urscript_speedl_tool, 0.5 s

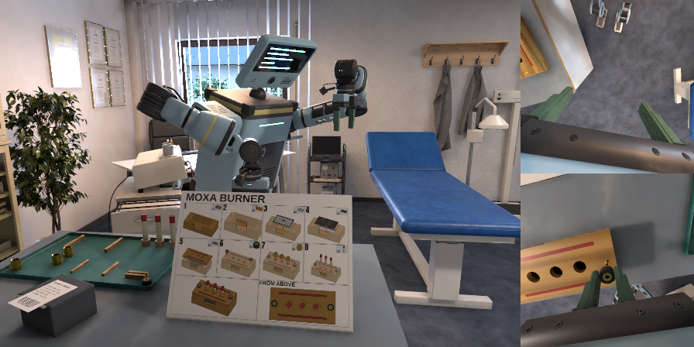R -34 385 1144, -1 100 0, -99 -1 12, 24. L 314 139 1443, 0 100 0, 62 0 79, 110. Base. Camera 512, 0 21 98, 100 1 0

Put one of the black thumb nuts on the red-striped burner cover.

speedl(in_tool([0.010, 0.001, 0.006, 0.00, 0.00, 0.00]), a=5) # right
rq_move(222) # right
speedl(in_tool([0.000, 0.000, 0.000, 0.00, 0.00, 0.00]), a=5) # left
rq_move(0) # left
set_base([0.000, 0.000, 0.000])
